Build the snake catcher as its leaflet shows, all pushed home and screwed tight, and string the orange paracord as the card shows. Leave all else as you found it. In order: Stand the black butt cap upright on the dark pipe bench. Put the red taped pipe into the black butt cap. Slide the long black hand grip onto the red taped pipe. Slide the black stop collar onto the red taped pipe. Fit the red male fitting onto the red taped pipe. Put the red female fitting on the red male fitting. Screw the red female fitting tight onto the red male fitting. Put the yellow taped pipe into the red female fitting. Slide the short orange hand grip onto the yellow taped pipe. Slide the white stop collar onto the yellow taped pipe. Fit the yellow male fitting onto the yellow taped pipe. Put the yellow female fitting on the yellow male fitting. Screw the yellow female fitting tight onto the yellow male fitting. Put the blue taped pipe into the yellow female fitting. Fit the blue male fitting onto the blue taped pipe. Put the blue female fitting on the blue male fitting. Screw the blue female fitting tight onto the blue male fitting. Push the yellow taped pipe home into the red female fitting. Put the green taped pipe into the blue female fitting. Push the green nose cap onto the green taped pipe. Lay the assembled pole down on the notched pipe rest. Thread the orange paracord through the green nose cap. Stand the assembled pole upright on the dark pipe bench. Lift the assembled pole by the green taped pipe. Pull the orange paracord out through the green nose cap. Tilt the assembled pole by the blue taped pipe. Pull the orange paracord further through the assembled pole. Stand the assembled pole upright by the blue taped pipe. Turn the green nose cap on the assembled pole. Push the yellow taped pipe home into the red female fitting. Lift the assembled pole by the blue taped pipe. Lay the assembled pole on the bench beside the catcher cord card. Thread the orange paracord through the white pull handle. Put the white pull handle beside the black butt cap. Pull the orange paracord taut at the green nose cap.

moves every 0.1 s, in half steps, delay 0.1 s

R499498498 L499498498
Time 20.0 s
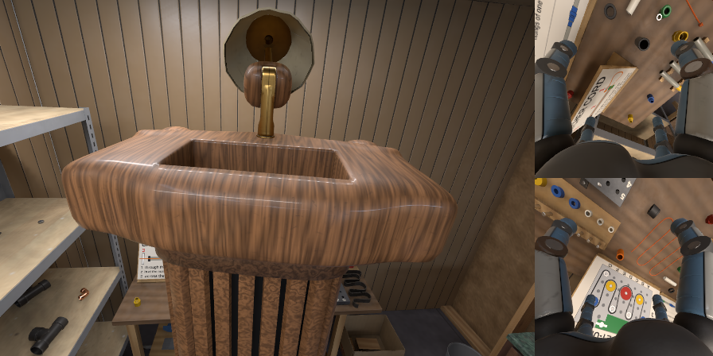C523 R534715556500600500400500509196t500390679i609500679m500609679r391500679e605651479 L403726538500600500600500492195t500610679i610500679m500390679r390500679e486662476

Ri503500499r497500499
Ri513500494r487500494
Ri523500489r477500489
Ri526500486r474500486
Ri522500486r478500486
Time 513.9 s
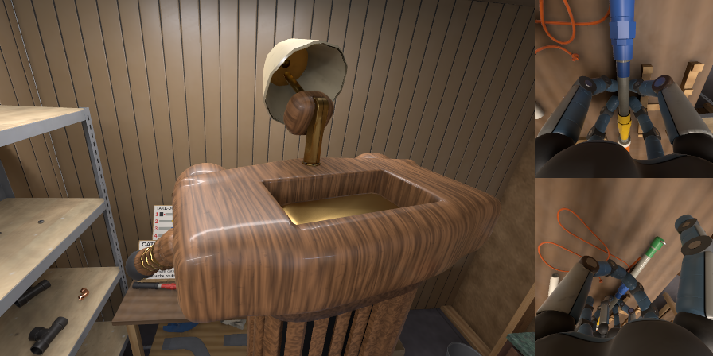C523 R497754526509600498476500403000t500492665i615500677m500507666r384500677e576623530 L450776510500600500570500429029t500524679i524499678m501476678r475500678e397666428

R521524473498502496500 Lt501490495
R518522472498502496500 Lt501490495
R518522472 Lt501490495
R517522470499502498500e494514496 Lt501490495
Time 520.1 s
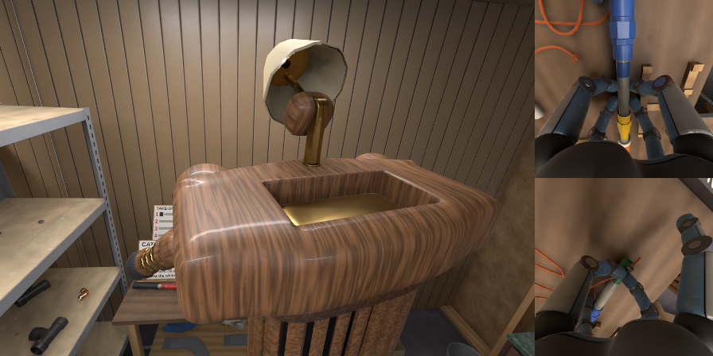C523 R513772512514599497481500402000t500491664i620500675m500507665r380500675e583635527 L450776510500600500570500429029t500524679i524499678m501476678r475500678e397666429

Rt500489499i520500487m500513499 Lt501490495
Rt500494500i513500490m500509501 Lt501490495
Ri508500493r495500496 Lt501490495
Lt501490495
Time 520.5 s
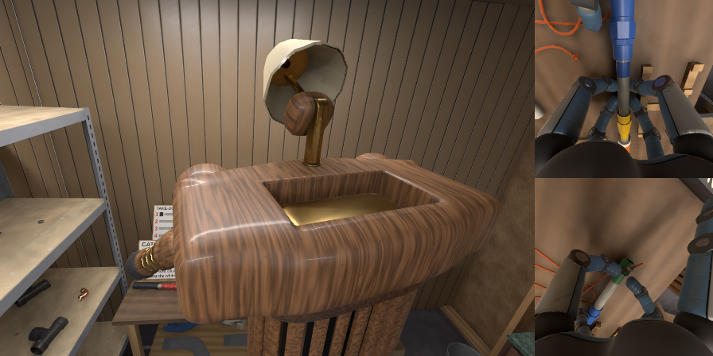C523 R513772512514599497481500402020t500480663i644500660m500520663r356500659e583635527 L450776510500600500570500429029t500524679i524499678m501476678r475500678e397666429

Lt501490495
Lt501490495
R501498497i503500497 Lt501490495
Lt501490495
R501496497 Lt501490495
R502492499 Lt501490495
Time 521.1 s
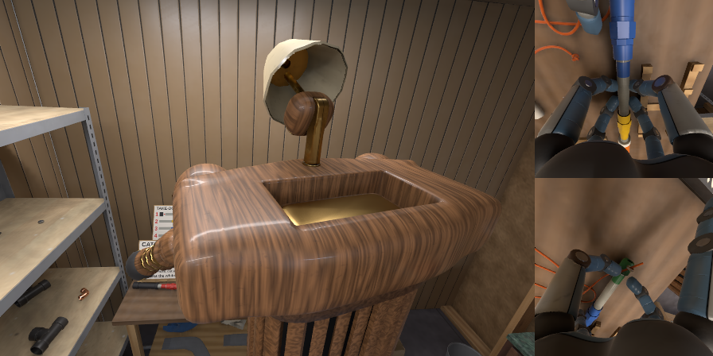C523 R513771511514599497481500402020t500480663i644500660m500520663r354500658e582635527 L450776510500600500570500429029t500524679i524499678m501476678r475500678e397666429

R502486499 Lt501490495
R501480497 Lt501490495
R504478498 Lt501490495
R514480496 Lt501490495
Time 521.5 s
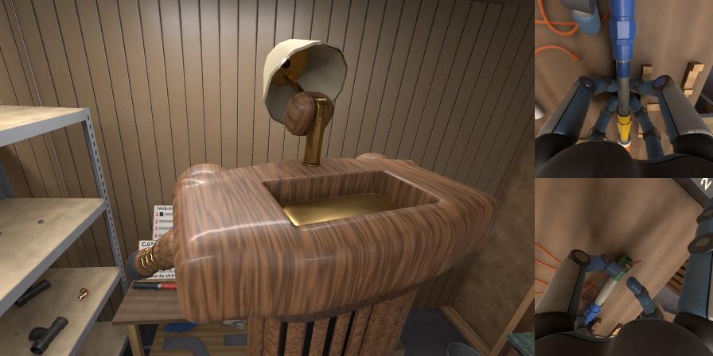C523 R513768511514599497482500402020t500480663i644500660m500520663r354500658e583633528 L450776510500600500570500429029t500524679i524499678m501476678r475500678e397666429

R523484492 Lt501490495
R528492494 Lt501490495
R530496493 Lt501490495
R525498493 Lt501490495
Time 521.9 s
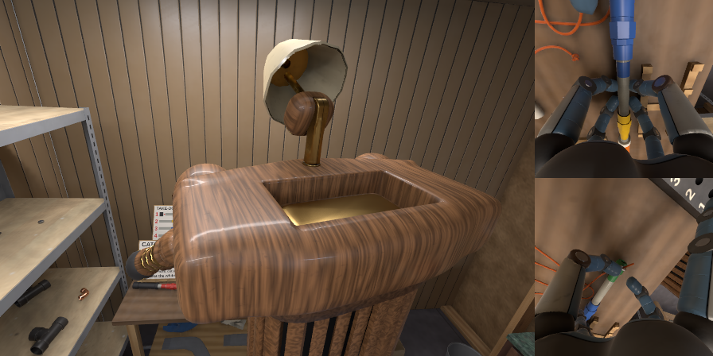C523 R518766510514599497482500402020t500480663i644500660m500520663r354500658e587631528 L450776510500600500570500429029t500524679i524499678m501476678r475500678e397666429

R515498495 Lt501490495
R507500497 Lt501490495
Lt501490495
Lt501490495
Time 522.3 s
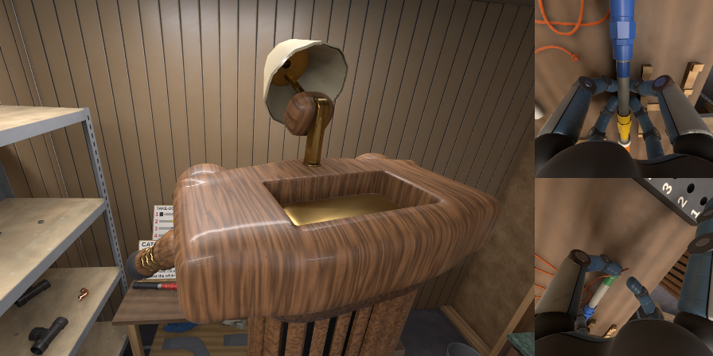C523 R521766510514599497482500402020t500480663i644500660m500520663r354500658e590630528 L450776510500600500570500429029t500524679i524499678m501476678r475500678e397666429

Lt501490495
R501498497500502500500 Lt501490495
R501500497501508502500 Lt501490495
R502504495502516504500e509508496 Lt501490495
R501506493502528505500 Lt501490495
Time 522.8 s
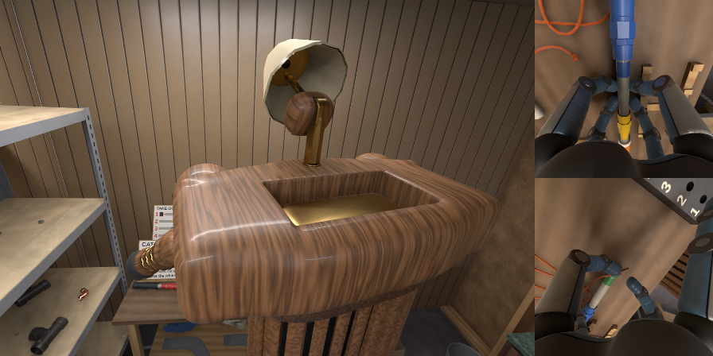C523 R521766510513599497479500402020t500480663i644500660m500520663r354500658e591631528 L450776510500600500570500429029t500524679i524499678m501476678r475500678e397666429

R501508493503534507500 Lt501490495
R501512493503534507500 Lt501490495
R503514492503528507500 Lt501490495
R502516495502516504500 Lt501490495
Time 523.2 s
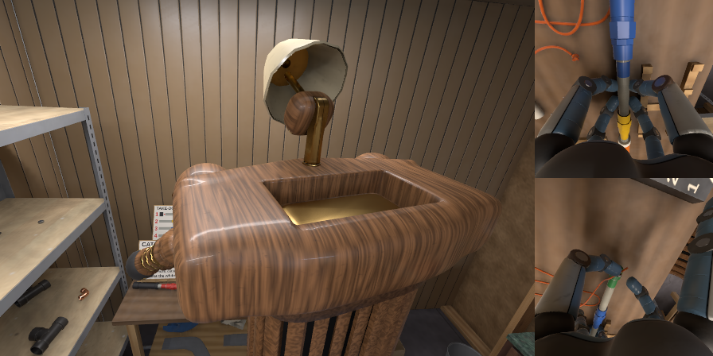C523 R521768509508600496456500410020t500480663i644500660m500520663r354500658e597635526 L450776510500600500570500429029t500524679i524499678m501476678r475500678e397666429

R500516496 Lt501490495
R499514498 Lt501490495
R501510497 Lt501490495
R501504497 Lt501490495
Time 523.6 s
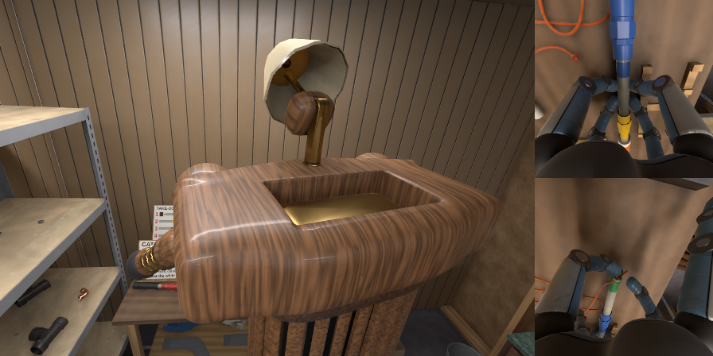C523 R521772508506600496450500413020t500480663i644500660m500520663r354500658e598639524 L450776510500600500570500429029t500524679i524499678m501476678r475500678e397666429

Lt501490495
Lt501490495
Lt501490495
Rt500503500i502500498m500496500 Lt501490495
Rt500505500m500495500 Lt501490495
Rt500505500m500495500 Lt501490495
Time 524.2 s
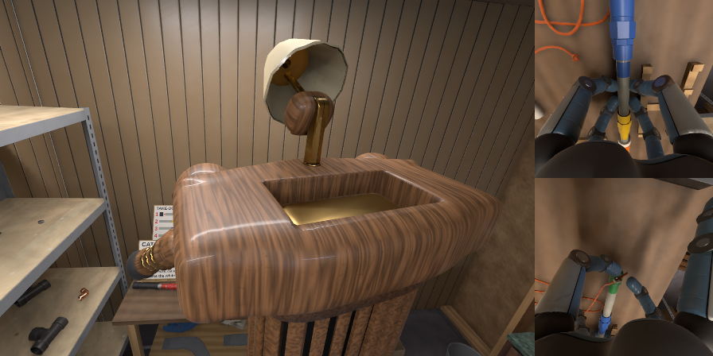C523 R521772508506600497450500413017t500482663i643500660m500519663r354500658e598639524 L450776510500600500570500429029t500524679i524499678m501476678r475500678e397666429

Rt500505500m500494500 Lt501490495
Rt500505500m500495500 Lt501490495
Rt500505500m500494500 Lt501490495
Rt500505500m500494499 Lt501490495
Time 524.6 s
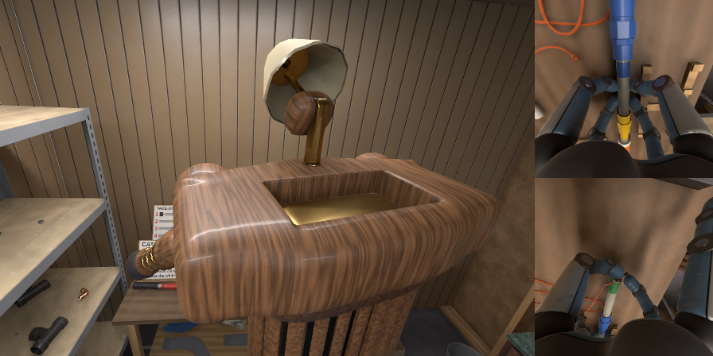C523 R521772508506600497450500413003t500489663i643500661m500512663r354500658e598639524 L450776510500600500570500429029t500524679i524499678m501476678r475500678e397666429

Rt500505500m500494499 Lt501490495
Rt500502499m500497498r501500501 Lt501490495
Rt500504497i499500501m500494495r506500505 Lt501490495
Ri497500503m500494496r507500506 Lt501490495
Rt500504497i494500505m500493495r508500506 Lt501490495
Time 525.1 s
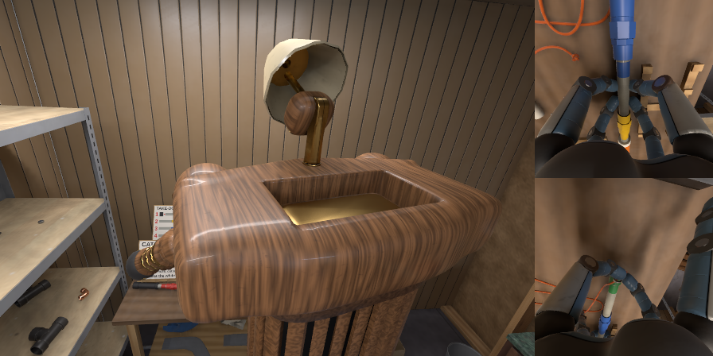C523 R521772508506600497450500413000t500492663i642500661m500508663r355500659e598639524 L450776510500600500570500429029t500524679i524499678m501476678r475500678e397666429

Ri492500506r508500506 Lt501490495
Ri492500506r508500506 Lt501490495
Ri493500505r508500505 Lt501490495
Ri493500504r508500505 Lt501490495
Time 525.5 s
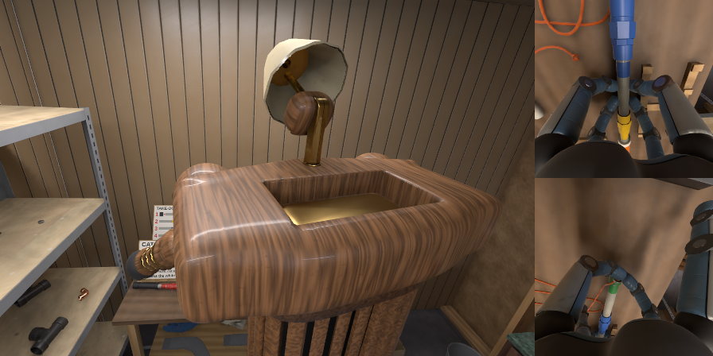C523 R521772508506600497450500413000t500492663i634500667m500508663r365500666e598639524 L450776510500600500570500429029t500524679i524499678m501476678r475500678e397666429

Ri495500503r508500505 Lt501490495
Ri495500503r508500505 Lt501490495
R505498496i494500504r509500505 Lt501490495
R510496493i494500503 Lt501490495
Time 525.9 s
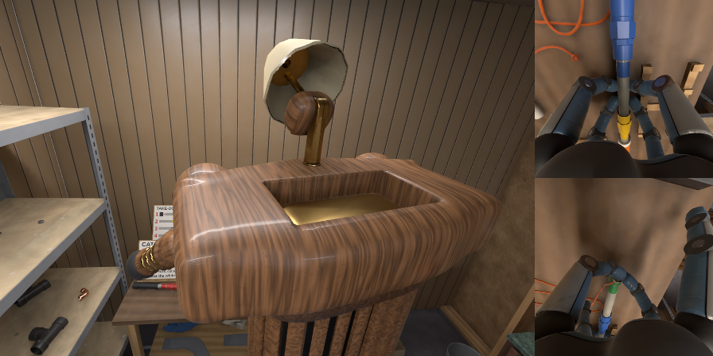C523 R521772508506600497450500413000t500492663i627500672m500508663r375500673e598639524 L450776510500600500570500429029t500524679i524499678m501476678r475500678e397666429

R516494491i497500502 Lt501490495
R519492489i499500500r504500501 Lt501490495
R523492488i498500501r503500501 Lt501490495
R524492485i499500500r503500501 Lt501490495
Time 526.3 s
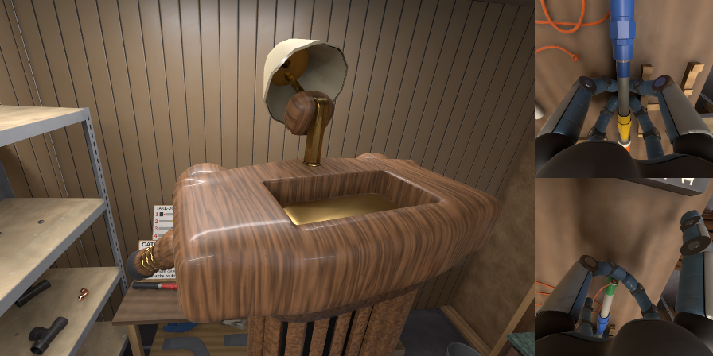C523 R524771506506600497450500413000t500492663i622500675m500508663r383500676e602638524 L450776510500600500570500429029t500524679i524499678m501476678r475500678e397666429

R522492486i498500501e514490502 Lt501490495r513494493
R521492488i498500501e512488503 Lt501490495
R516494493i497500501 Lt501490495
R510496493 Lt501490495
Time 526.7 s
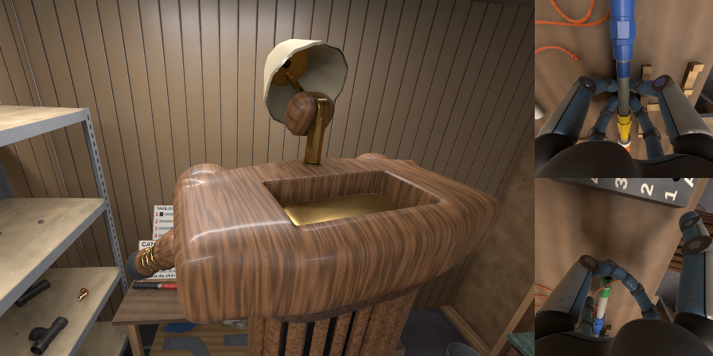C523 R529770504506600497450500413000t500492663i620500676m500508663r384500677e606636524 L450776510500600500570500429029t500524679i524499678m501476678r475500678e397666429

Ri498500501 Lt501490495
Ri497500501 Lt501490495
Lt501490495
Lt501490495
R503496497 Lt501490495
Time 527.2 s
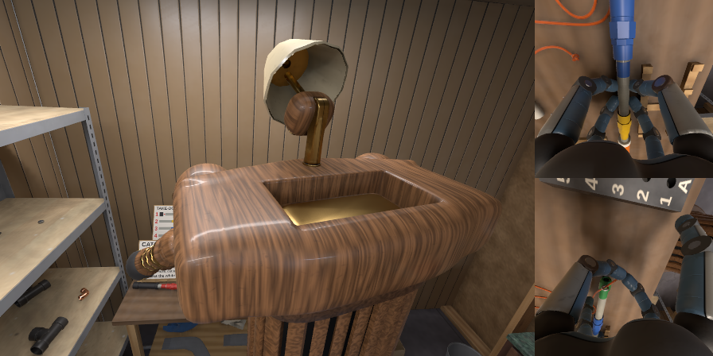C523 R529770503506600497450500413000t500492663i615500677m500508663r384500677e606636524 L450776510500600500570500429029t500524679i524499678m501476678r475500678e397666429

R513484490 Lt501490495
R526472484 Lt501490495
R535464480 Lt501490495
R540456476498500501500 Lt501490495
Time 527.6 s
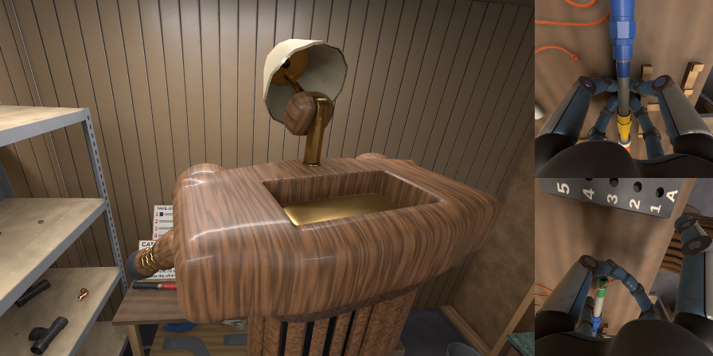C523 R533765501506600497450500413000t500492663i615500677m500508663r384500677e609634524 L450776510500600500570500429029t500524679i524499678m501476678r475500678e397666429

R539448474496502500500 Lt501490495
R535440476493504499500 Lt501490495
R528430474488504499500 Lt501490495
R524422474486504498500 Lt501490495
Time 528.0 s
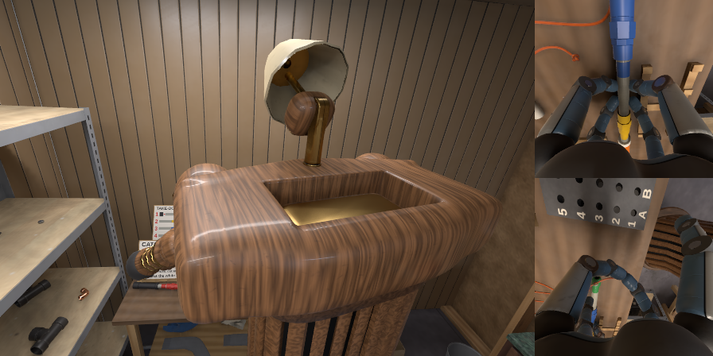C523 R541753496506600493449497414000t500492663i615500677m500508663r384500677e619626523 L450776510500600500570500429029t500524679i524499678m501476678r475500678e397666429

R521418473483506497500e525436506 Lt501490495
R518416472481506497500 Lt501490495
R519416474481506497500 Lt501490495
R519418474481506497500 Lt501490495
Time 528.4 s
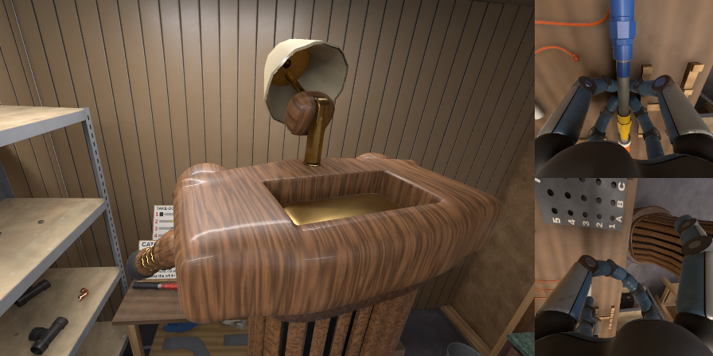C523 R546735490506598481445488417000t500492663i615500677m500508663r384500677e627613524 L450776510500600500570500429029t500524679i524499678m501476678r475500678e397666429

R521418473481506496500 Lt501490495
R520418471481506496500 Lt501490495
R518416472481506497500 Lt501490495
R519416474481506497500e531450486 Lt501490495
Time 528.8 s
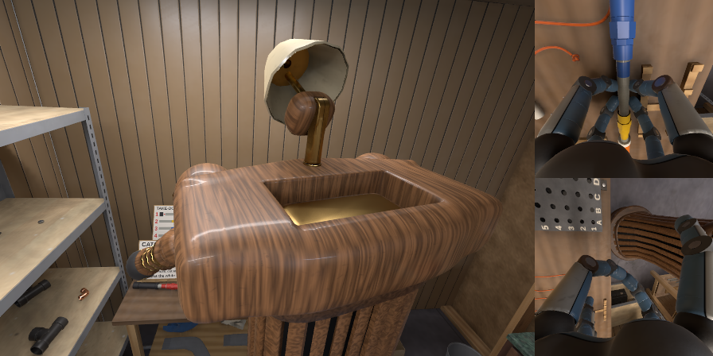C523 R550717484507595468441478422000t500492663i615500677m500508663r384500677e634601522 L450776510500600500570500429029t500524679i524499678m501476678r475500678e397666429

R519418474481506497500e528450485 Lt501490495r512493494e503500507
R518418472481506497500 Lt501490495
R518416472481506497500 Lt501490495
R519416474481508497500 Lt501490495
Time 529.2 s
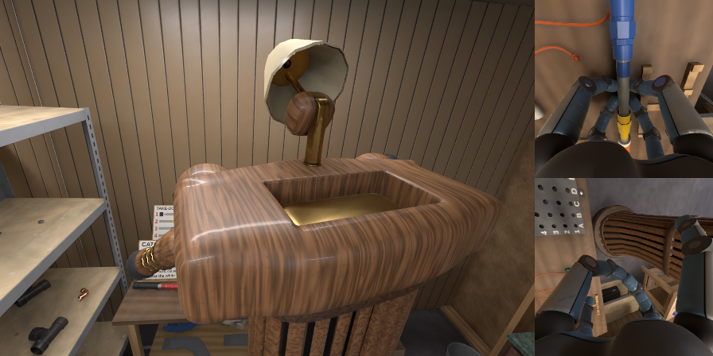C523 R555698478507590457437470428000t500492663i615500677m500508663r384500677e642590517 L450776510500600500570500429029t500524679i524499678m501476678r475500678e397666429

R518418472481506497500e527466477 Lt501490495
R518418472481506497500e529460476 Lt501490495
R518418472481506497500e530466474 Lt501490495
R516420473479506498500e530474474 Lt501490495
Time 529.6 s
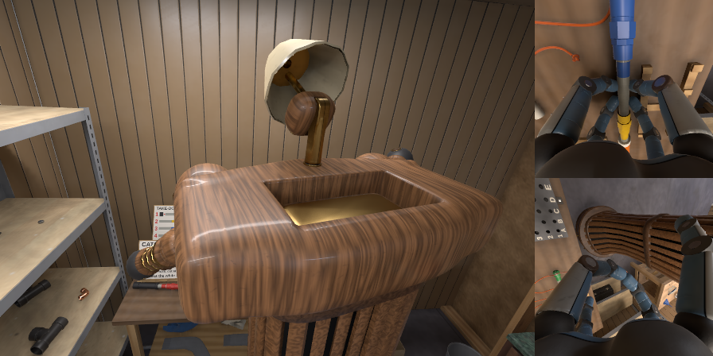C523 R560677471505583444433462437000t500492663i615500677m500508663r384500677e652579509 L451776510500600500570500429029t500524679i524499678m501476678r475500678e397666429

R515434474481506497500 Lt501490495
R508462474484504498500 Lt501490495
R493516479 Lt501490495
R483564486494498501500e471558533 Lt501490495
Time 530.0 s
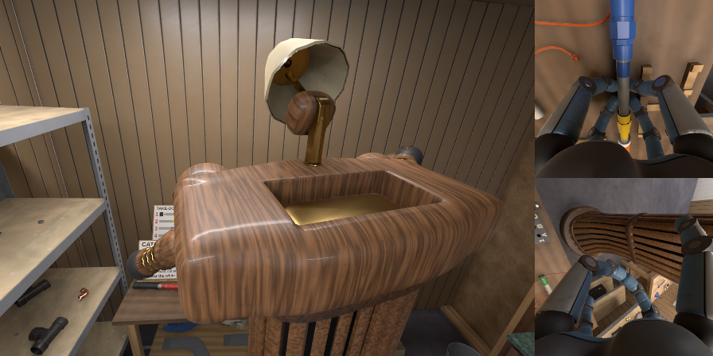C523 R562669466504577437430457443000t500492663i615500677m500508663r384500677e656576505 L451776510500600500570500429029t500524679i524499678m501476678r475500678e397666429

R477584488496496502500e466568537 Lt501490495
R477586488e468566532 Lt501490495
R478584486502498504500e470564526 Lt501490495
R480582485e470560522 Lt501490495
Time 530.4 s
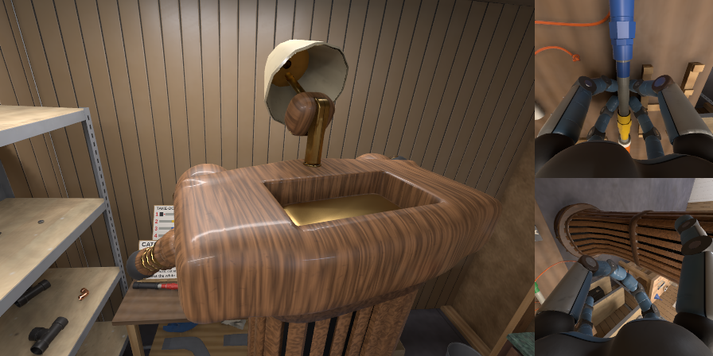C523 R557688464505575434432454443000t500492663i615500677m500508663r384500677e650590512 L450776510500600500570500429029t500524679i524499678m501476678r475500678e397666429

R484584488 Lt501490495
R485586491503498501500 Lt501490495
R487586495e474560511 Lt501490495
R489586496e471558509 Lt501490495
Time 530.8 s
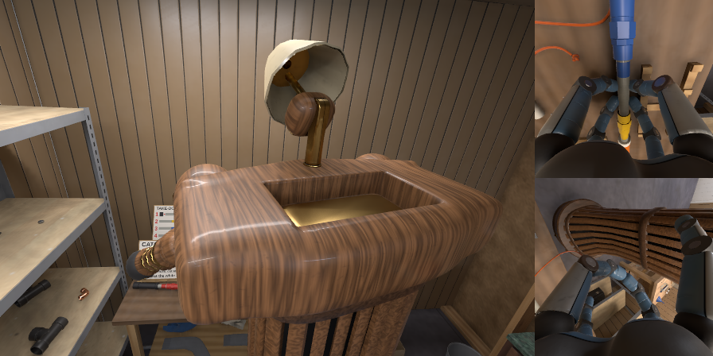C523 R554707462505575434434453442000t500492663i615500677m500508663r384500677e644605516 L450776510500600500570500429029t500524679i524499678m501476678r475500678e396666429

R489586496e472558506 Lt501490495
R489586496e473558503 Lt501490495
R492586497e474556501 Lt501490495
R490586498e475556498 Lt501490495
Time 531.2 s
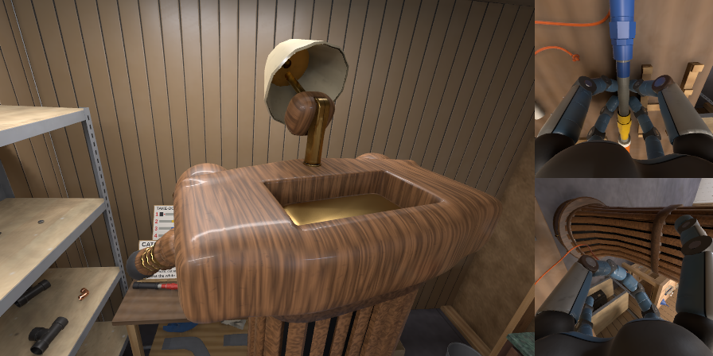C523 R551729462505575434434453442000t500492663i615500677m500508663r384500677e636622517 L450776510500600500570500429029t500524679i524499678m501476678r475500678e397666429

R490584498e474556496 Lt501490495
R492580497e472554495 Lt501490495
R492564497e480544494 Lt501490495
R495544498e485528496 Lt501490495
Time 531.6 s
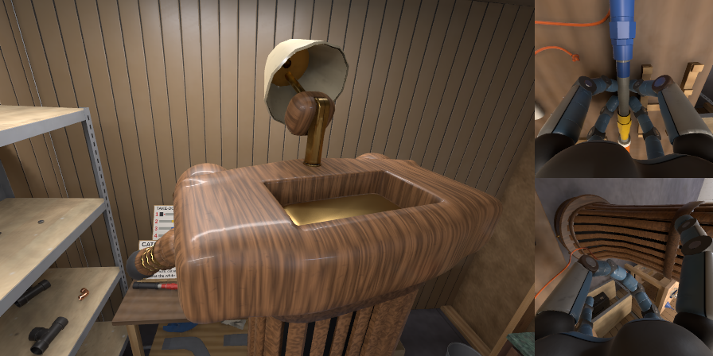C523 R550745462505575434434453442000t500492663i615500677m500508663r384500677e632632516 L450776510500600500570500429029t500524679i524499678m501476678r475500678e397666429

R498522496 Lt501490495
Lt501490495
Lt501490495
Lt501490495
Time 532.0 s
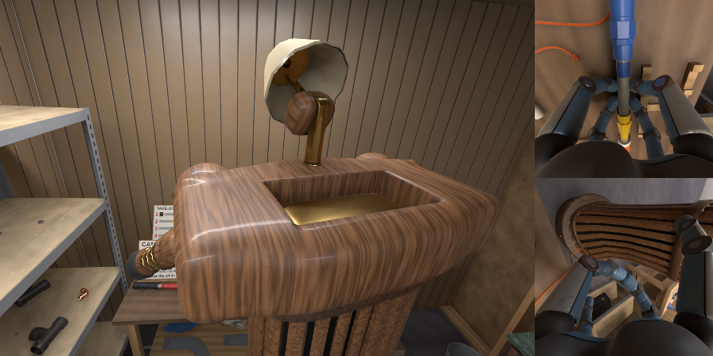C523 R549750462505576435434454441000t500492663i615500677m500508663r384500677e630636515 L450776510500600500570500429029t500524679i524499678m501476678r475500678e397666429

Lt501490495
Lt501490495
Lt501490495
Lt501490495
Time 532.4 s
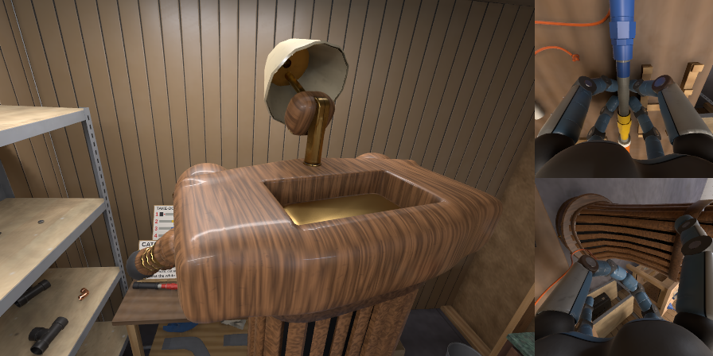C523 R549750462505576435434454441000t500492663i615500677m500508663r384500677e630635515 L450776510500600500570500429029t500524679i524499678m501476678r475500678e397666429

Lt501490495
Lt501490495
Lt501490495
Lt501490495
Rt500503497i503500499m500495495r498500499 Lt501490495
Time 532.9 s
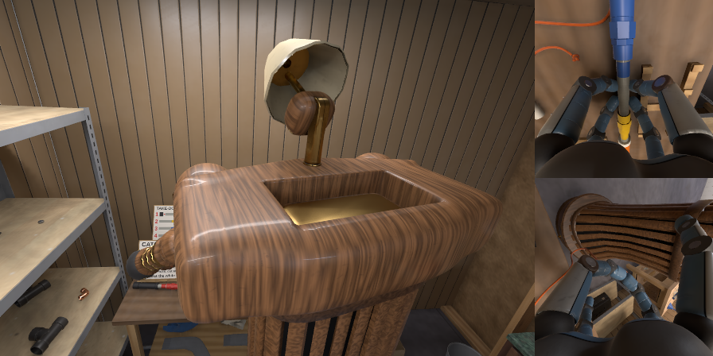C523 R549750462505576435434454441000t500492663i615500677m500508663r384500677e630635515 L450776510500600500570500429029t500524679i524499678m501476678r475500678e397666429

R499498498t500496499i514500493m500502498r487500493 Lt501490495
Rt500488500i521500488m500512500r477500487 Lt501490495
Rt500485501m500515501r472500482 Lt501490495
Rt500488501i516500489r481500487 Lt501490495
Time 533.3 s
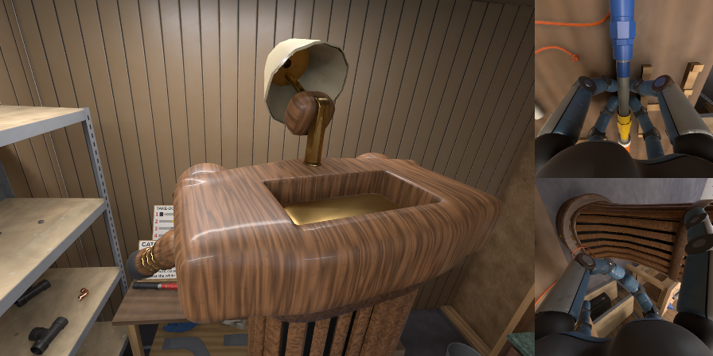C523 R549749462505576435434454441009t500485662i630500669m500513662r368500668e630635515 L450776510500600500570500429029t500524679i524499678m501476678r475500678e397666429

Ri513500490r491500492 Lt501490495
Rm500503500r497500497 Lt501490495
Lt501490495
Lt501490495
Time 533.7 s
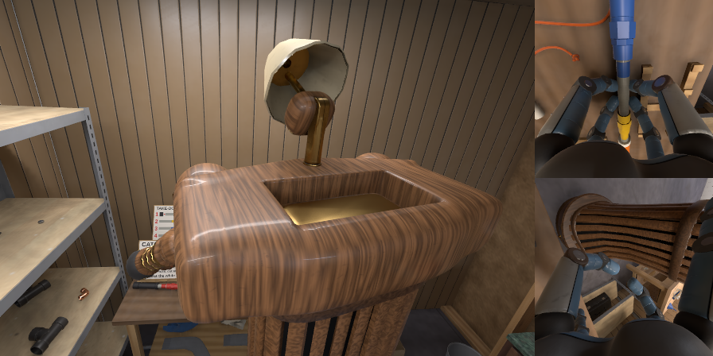C523 R549749462505576435434454441027t500476663i645500658m500523663r355500658e630635515 L450776510500600500570500429029t500524679i524499678m501476678r475500678e397666429

Lt501490495
R495498504504502500500 Lt501490495
R488498516513502501500 Lt501490495
R477500532522504501500 Lt501490495
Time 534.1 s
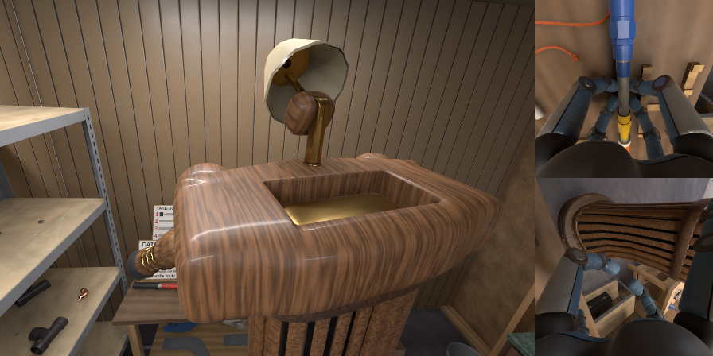C523 R548749463504578437433456441028t500476663i646500658m500523663r354500658e630635515 L450776510500600500570500429029t500524679i524499678m501476678r475500678e397666429

R463500549533506501500 Lt501490495
R453500562542506501500 Lt501490495
R449502567547506501500 Lt501490495
R451506566545508502500e455486522 Lt501490495
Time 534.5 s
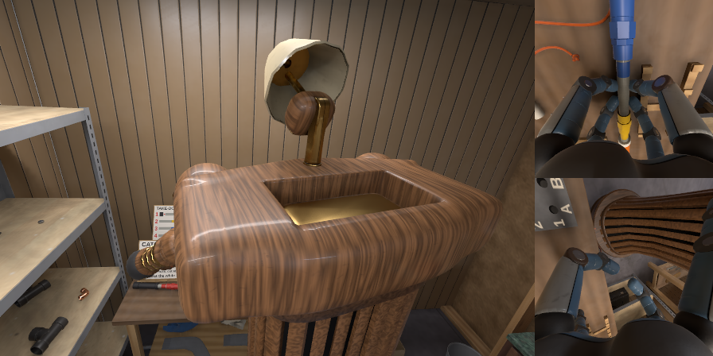C523 R540750476502591460431472434028t500476663i646500658m500524663r354500658e625630520 L450776510500600500570500429029t500524679i524499678m501476678r475500678e397666429

R455514562538508501500e457498517 Lt501490495
R463520558531506501500 Lt501490495
R466526552525504502500 Lt501490495
R471532548521502502500 Lt501490495
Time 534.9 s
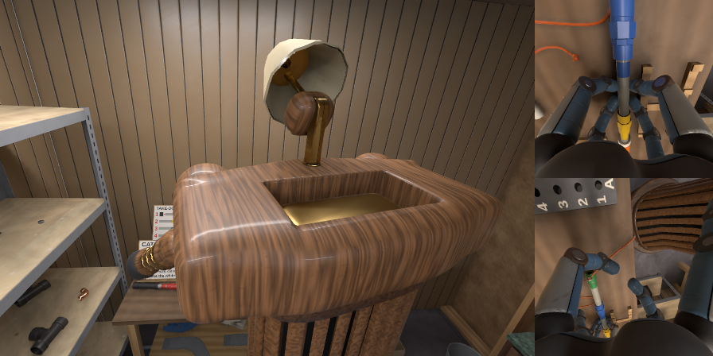C523 R530754491500599484427489432028t500476663i646500658m500524663r354500658e616629524 L450776510500600500570500429029t500524679i524499678m501476678r475500678e397666429

R474534545520502500500 Lt501490495
R477530541518502501500 Lt501490495
R480524533513502501500 Lt501490495
R486516524511502500500 Lt501490495
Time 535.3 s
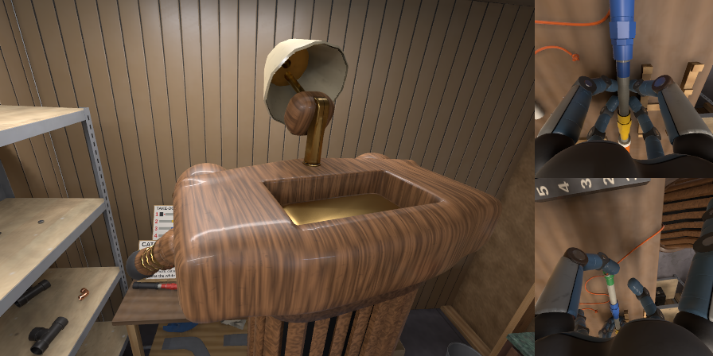C523 R524762502500600497426498432028t500476663i646500658m500524663r354500658e610634524 L450776510500600500570500429029t500524679i524499678m501476678r475500678e397666429

Lt501490495
R500500500 Lt501490495
Lt501490495
Lt501490495
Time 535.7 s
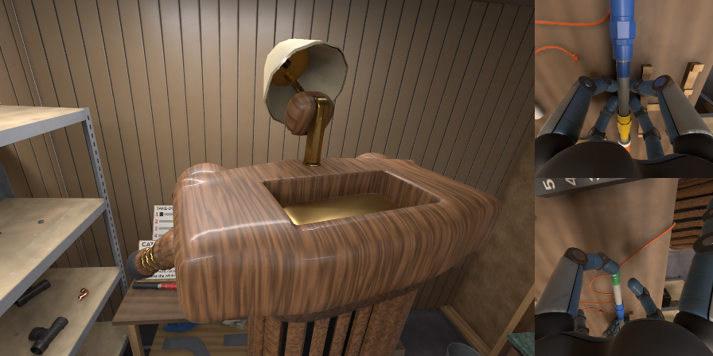C523 R523763504500600500426500433028t500476663i646500658m500524663r354500658e608635524 L450776510500600500570500429029t500524679i524499678m501476678r475500678e397666429

Lt501490495
Lt501490495
Lt501490495
Lt501490495
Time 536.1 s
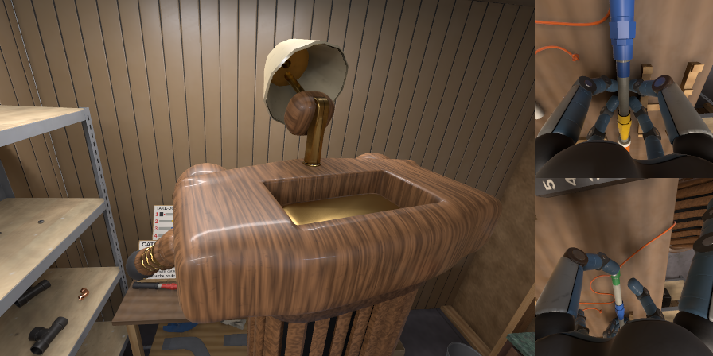C523 R523763504500600500426500433028t500476663i646500658m500524663r354500658e608635524 L450776510500600500570500429029t500524679i524499678m501476678r475500678e397666429

Lt501490495
Lt501490495
Lt501490495
Lt501490495
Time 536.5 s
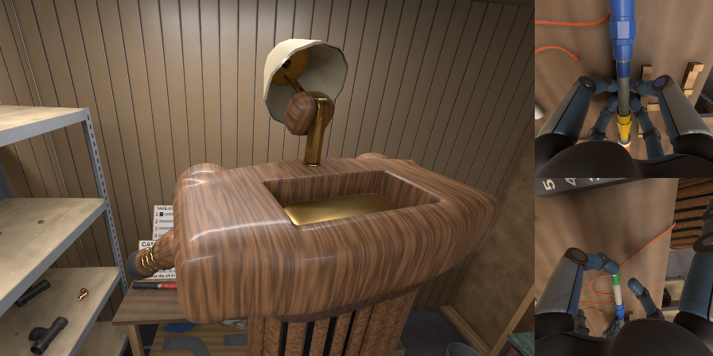C523 R523763504500600500426500433028t500476663i646500658m500524663r354500658e608635524 L450776510500600500570500429029t500524679i524499678m501476678r475500678e397666429

Lt501490495
Lt501490495
Lt501490495
Lt501490495
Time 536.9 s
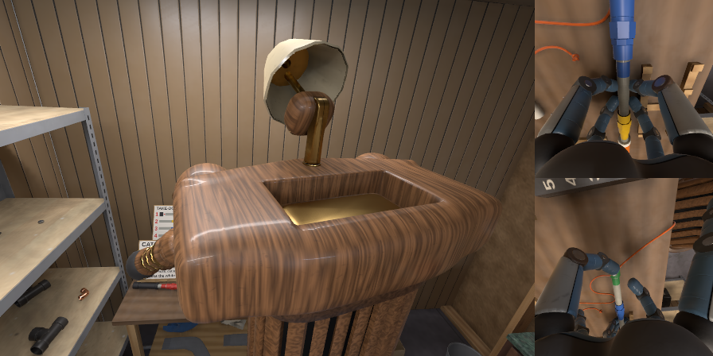C523 R523763504500600500426500433028t500476663i646500658m500524663r354500658e608635524 L450776510500600500570500429029t500524679i524499678m501476678r475500678e397666429

Lt501490495
Lt501490495
Lt501490495
Lt501490495
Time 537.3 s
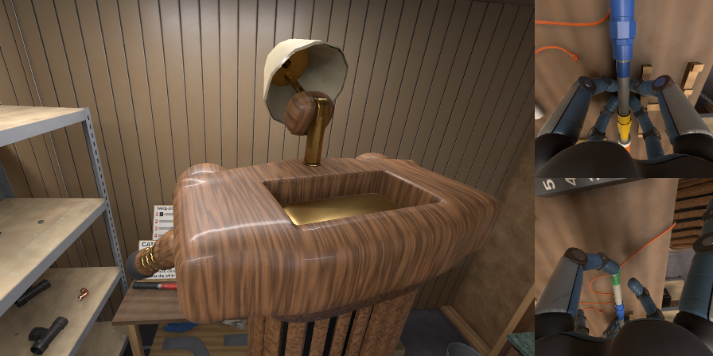C523 R523763504500600500426500433028t500476663i646500658m500524663r354500658e608635524 L450776510500600500570500429029t500524679i524499678m501476678r475500678e397666429

Lt501490495
Lt501490495
Lt501490495
R501502497500506500500 Lt501490495
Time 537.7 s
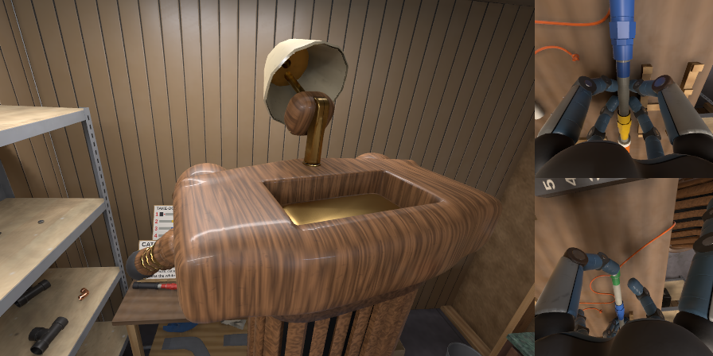C523 R523763504500600500426500433028t500476663i646500658m500524663r354500658e608635524 L450776510500600500570500429029t500524679i524499678m501476678r475500678e397666429

R500508496500514500500 Lt501490495
R501518493500526500500 Lt501490495
R501526493501540502500e512542477 Lt501490495
R502534490501546502500 Lt501490495
